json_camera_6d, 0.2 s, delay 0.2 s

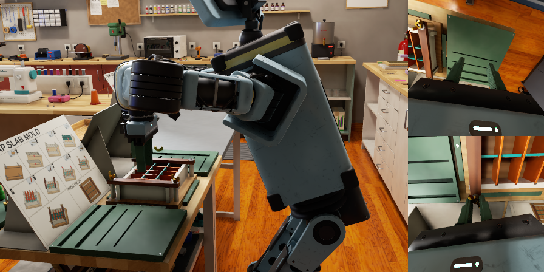R -251 63 1595, 3 96 27, 0 27 -96, 16. L -156 73 1162, 3 96 26, -19 26 -95, 50. Base. Camera 555, -2 -96 -26
{"right": {"position": [-0.251, 0.063, 1.595], "rotation": [1.000, -0.031, -0.005, 0.004, 0.267, -0.964], "gripper": 0.016}, "left": {"position": [-0.156, 0.073, 1.162], "rotation": [0.982, 0.022, -0.189, -0.188, 0.262, -0.946], "gripper": 0.050}, "base": [0.000, 0.000, 0.000]}

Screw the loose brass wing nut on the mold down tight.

{"right": {"position": [-0.251, 0.063, 1.594], "rotation": [0.980, 0.021, -0.197, -0.196, 0.267, -0.944], "gripper": 0.000}, "left": {"position": [-0.156, 0.073, 1.162], "rotation": [0.982, 0.022, -0.189, -0.189, 0.263, -0.946], "gripper": 0.050}, "base": [0.000, 0.000, 0.000]}
